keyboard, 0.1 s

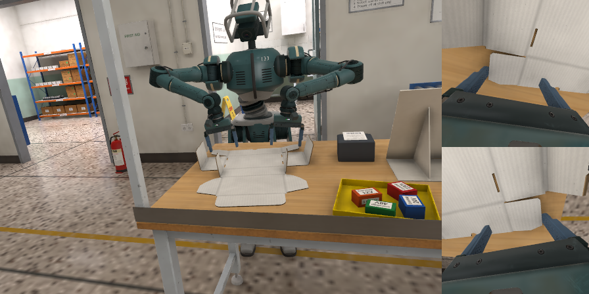R -29 380 1290, 14 99 -1, -98 14 13, 107. L 235 380 1251, -12 99 2, -98 -12 14, 107. Base. Camera 414, -3 28 96, 99 11 0

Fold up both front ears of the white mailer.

R> d2 r8 l3 x2 L> a2 r8 j3 x2
